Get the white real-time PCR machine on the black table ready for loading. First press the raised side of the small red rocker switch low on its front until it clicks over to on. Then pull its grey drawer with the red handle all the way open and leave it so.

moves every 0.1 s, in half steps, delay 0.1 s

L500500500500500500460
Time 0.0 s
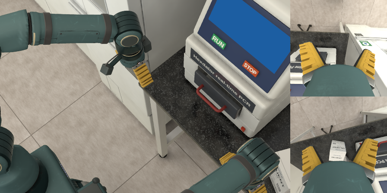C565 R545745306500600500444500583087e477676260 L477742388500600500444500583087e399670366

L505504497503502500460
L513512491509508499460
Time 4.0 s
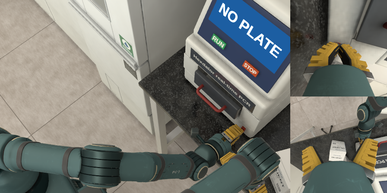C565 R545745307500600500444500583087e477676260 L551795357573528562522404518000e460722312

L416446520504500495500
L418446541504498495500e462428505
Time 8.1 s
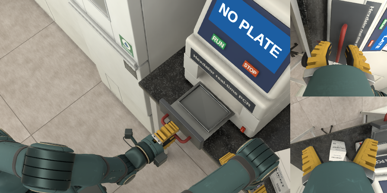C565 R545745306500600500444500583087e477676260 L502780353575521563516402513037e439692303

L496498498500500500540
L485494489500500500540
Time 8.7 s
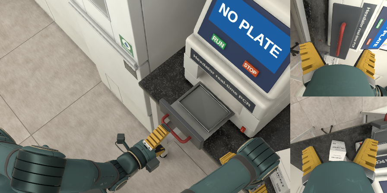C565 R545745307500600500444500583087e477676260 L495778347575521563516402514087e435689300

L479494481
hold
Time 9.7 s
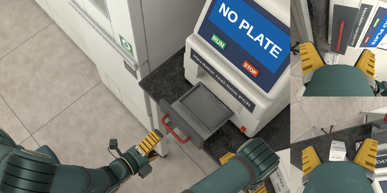C565 R545745306500600500444500583087e477676260 L491777344574521563516402514087e431687297

done
